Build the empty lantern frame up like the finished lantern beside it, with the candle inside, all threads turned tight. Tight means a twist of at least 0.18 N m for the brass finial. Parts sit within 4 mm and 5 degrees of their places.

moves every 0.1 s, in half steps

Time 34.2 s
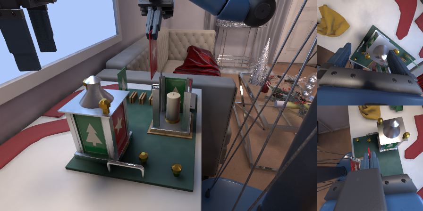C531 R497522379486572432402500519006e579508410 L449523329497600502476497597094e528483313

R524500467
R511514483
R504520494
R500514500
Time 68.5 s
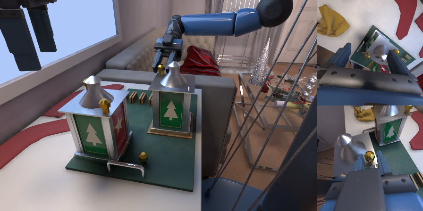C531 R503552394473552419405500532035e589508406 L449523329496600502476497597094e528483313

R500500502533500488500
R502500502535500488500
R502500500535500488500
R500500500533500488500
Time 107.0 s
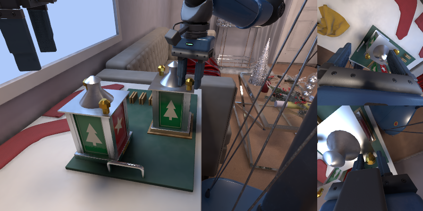C531 R523553366500600500592500460035e586508413 L449523329497600502476497597094e528483313

R500498500500392500500
R500498500500392500500
R500500500500390500500
R500500500500390500500
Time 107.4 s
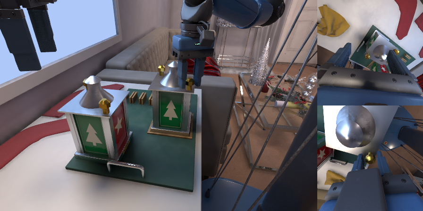C531 R523553366500600500591500542035e586508413 L449523329497600502476497597094e528483313

R502500500500390500500
R502500500500392500500
R500500500500392500500
R500500500500390500500
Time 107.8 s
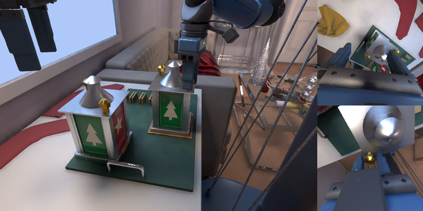C531 R523553366500600500530500595035e587508413 L449523329497600502476497597094e528483313

R500498500500390500500
R500498500500390500500
R500500500500392500500
R500500500500392500500
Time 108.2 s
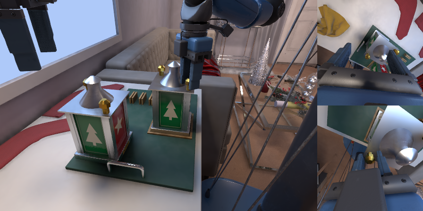C531 R523553366500600500449500586035e586508413 L449523329497600502476497597094e528483313

R500500500500390500500
R500500500500390500500
R502500500500392500500
R502500500500392502500
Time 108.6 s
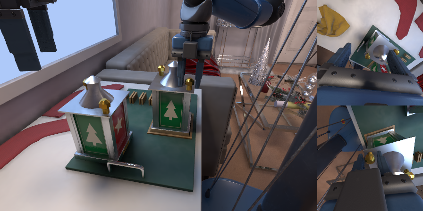C531 R523553366501600500402501520035e586508413 L449523329497600502476497597094e528483313

R500498500500390502500
R500498500502390500500
R500500500502390500500
R500500500500390500500
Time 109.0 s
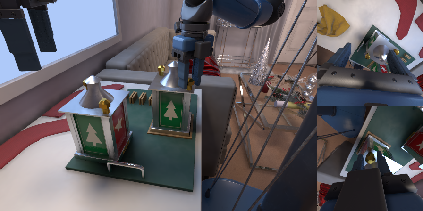C531 R523553366500600500420500441035e586508413 L449523329497600502476497597094e528483313

R500500500500392500500
R500500500500392500500
R502500500500398500500
R500498500500436500500
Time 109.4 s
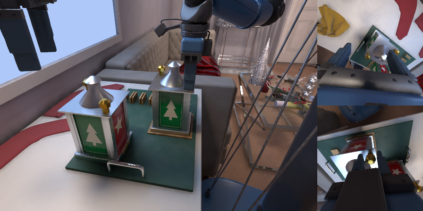C531 R523553366500600500488500401035e586508413 L449523329497600502476497597094e528483313

hold
R500500500
R502500500500500500480
hold
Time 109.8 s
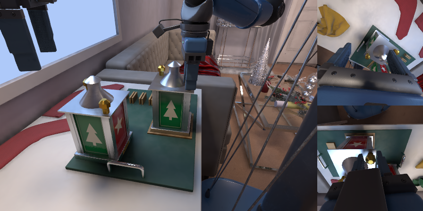C531 R523553366500600500498500400035e586508413 L449523329497600502476497597094e528483313

hold
hold
R500500502
hold
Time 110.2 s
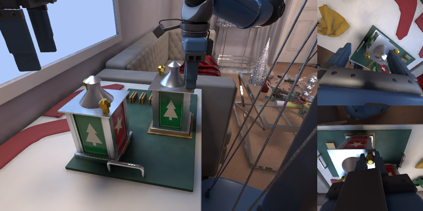C531 R523553366500600500498500400024e586508413 L449523329497600502476497597094e528483313

R500500502500508500500
R500500502500544500500
R500500502500582500500
R500500502500598500500
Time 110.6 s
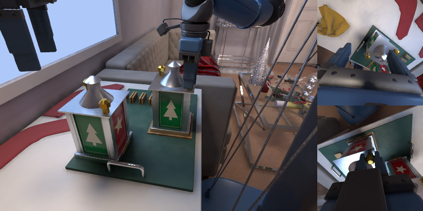C531 R523553366500600500457500409024e586508413 L449523329497600502476497597094e528483313

R500500502500602500500
R500500502500604500500
R500500502500604500500
R500500502500604500500
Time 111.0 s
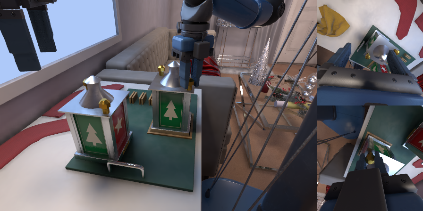C531 R523553366500600500406500466024e586508413 L449523329497600502476497597094e528483313

R500500502500602500500
R500500502500602500500
R500500502500604500500
R500500502500604500500
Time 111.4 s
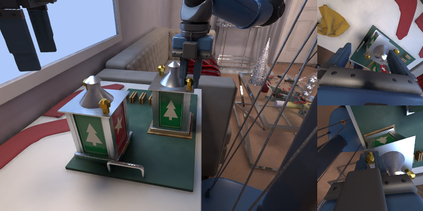C531 R523553366500600500409500541024e586508413 L449523329497600502476497597094e528483313

R500500502500602500500
R500500502500602500500
R502500502500602500500
R502500502500604500500
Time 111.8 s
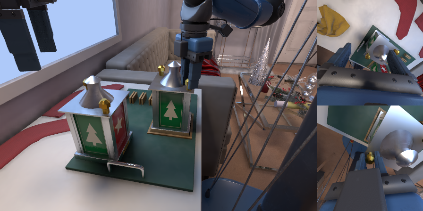C531 R523553366500600500464500593024e586508413 L449523329497600502476497597094e528483313

R502500502500604500500
R502500502500602500500
R502498502500602500500
R502498502500604500500
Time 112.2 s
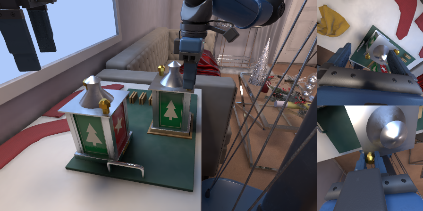C531 R523553366500600500540500592024e586508413 L449523329497600502476497597094e528483313

R502498502500604500500
R502498502500602500500
R500498502500602500500
R500498502500602500500
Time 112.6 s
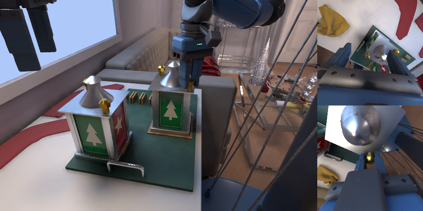C531 R523553366500600500593500538024e587508413 L449523329497600502476497597094e528483313

R500498500500604500500
R500498500500604500500
R500498500500602500500
R500498502500602500500
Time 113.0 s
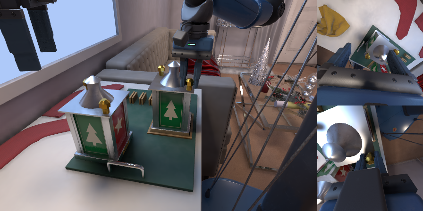C531 R523553366500600500592500461024e586508413 L449523329497600502476497597094e528483313

R500498502500594500500
R500498500500558500500
R500498502500520500500
hold
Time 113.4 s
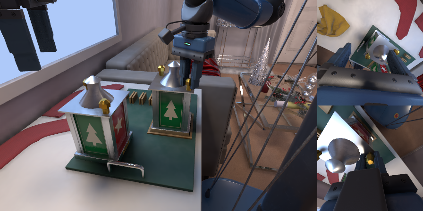C531 R523553366500600500573500431024e586508413 L449523329497600502476497597094e528483313

hold
R500498500500500500511
hold
hold
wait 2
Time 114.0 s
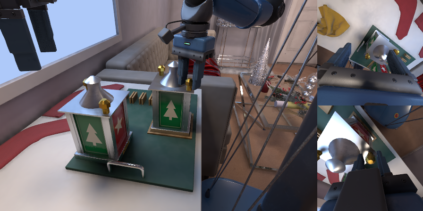C531 R523553366500600500572500431035e586508413 L449523329497600502476497597094e528483313

hold
R500500500500474500500
R500500500500430500500
R502500500500400500500
